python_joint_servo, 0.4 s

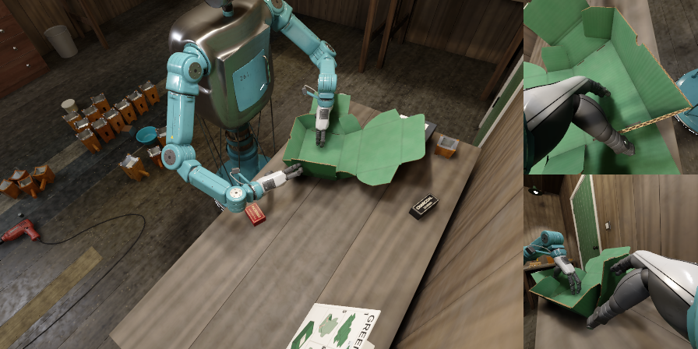R joints 16 39 -8 82 122 -68 -38, 449 -227 911, -18 85 -49, 81 41 42, 96, tips 15 -11 123, 21 103 125, 4 105 126. L joints 48 25 -58 104 49 -87 6, 414 76 839, -22 27 -94, -52 78 34, 96, tips 15 13 122, 21 -105 124, 4 -117 123. Torso joints 311. Base. Camera 876 -799 1804, -43 45 -79, 79 60 -9
right.servo_j([0.285, 0.687, -0.141, 1.437, 2.130, -1.191, -0.665])
right.gripper.move(0.096)
right.move_thumb(0.015, -0.011, 0.123)
right.move_index(0.021, 0.103, 0.125)
right.move_middle(0.004, 0.105, 0.126)
left.servo_j([0.842, 0.430, -1.007, 1.815, 0.849, -1.527, 0.102])
left.gripper.move(0.096)
left.move_thumb(0.015, 0.013, 0.122)
left.move_index(0.021, -0.105, 0.124)
left.move_middle(0.004, -0.117, 0.123)
torso.move(0.311)
base.move(0.000, 0.000, 0.000)

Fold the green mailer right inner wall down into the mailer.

right.servo_j([0.287, 0.687, -0.142, 1.438, 2.129, -1.191, -0.663])
right.gripper.move(0.095)
right.move_index(0.021, 0.105, 0.125)
left.servo_j([0.847, 0.417, -1.022, 1.778, 0.864, -1.553, 0.092])
left.gripper.move(0.092)
left.move_thumb(0.016, 0.011, 0.123)
left.move_index(0.022, -0.106, 0.124)
left.move_middle(0.005, -0.103, 0.127)
